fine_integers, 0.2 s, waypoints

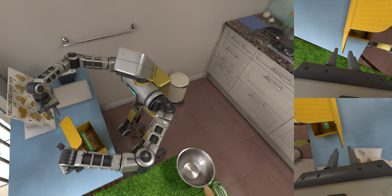R 536 -179 206, -1 19 -98, 100 0 -1, 29. L 535 165 207, -1 -19 -98, -100 0 1, 31. Base. Camera 438 531 1057, -38 -46 -80, -80 61 3
53588,-17920,20634,-21152,-21217,-1913,2915,53460,16476,20697,21198,-21138,1999,3127,0,0,0

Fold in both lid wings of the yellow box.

53373,-17098,18765,-21300,-21234,-2223,2915,53455,16539,18814,21267,-21249,2200,3127,-2,1,0
